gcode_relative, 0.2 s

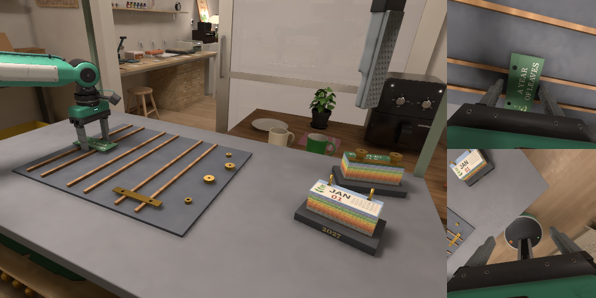R 498 -59 334, 0 0 -100, 0 -100 0, 110. L 340 733 27, 0 0 -100, -81 -58 0, 72. Base. Camera 269 -131 387, 48 76 -43, 86 -51 4

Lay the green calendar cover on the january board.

T2 G91 G1 X-0.7 Y0.0 Z0.2 A0.0 B0.0 C0.0 S46.0
